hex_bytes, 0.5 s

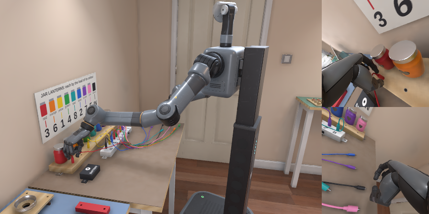R 25 558 1490, 0 100 0, -84 0 55, 7, tips 17 30 108, 25 63 109, 6 44 75, -13 40 67. L -398 551 931, -3 99 -10, 72 9 69, 6, tips 25 -29 123, 25 -68 125, 6 -35 75, -12 -33 68. Base. Camera 617, 0 31 95, 100 -1 0

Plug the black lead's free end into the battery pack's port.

86D7D59698017F7820ECC8008008008008008008008008008008008007EE7DB671800800800E8C800800800800800800800800800800800800800800800
